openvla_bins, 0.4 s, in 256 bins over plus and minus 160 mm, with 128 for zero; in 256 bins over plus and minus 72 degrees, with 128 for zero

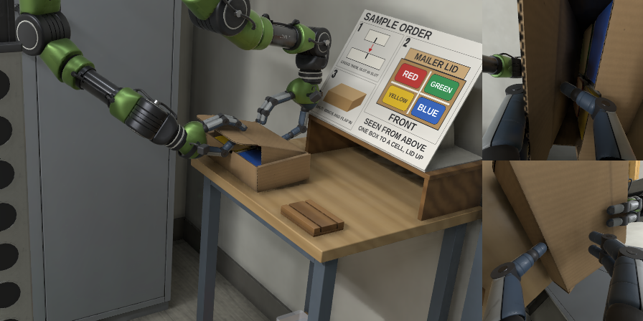R 87 -77 1820, -61 79 -5, -70 -56 -45, 64, tips 0 -34 145, 12 48 147, -12 48 147. L -7 -65 1755, 93 -15 34, 0 91 42, 4, tips 0 5 140, 12 -17 148, -12 -15 148. Base. Camera 706, 7 -92 -38

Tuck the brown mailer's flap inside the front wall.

126 130 128 131 129 124 142 128 119 129 128 128 128 128 128 128 128 132 129 113 111 151 39 128 136 131 128 130 127 128 129 127 128 128 128
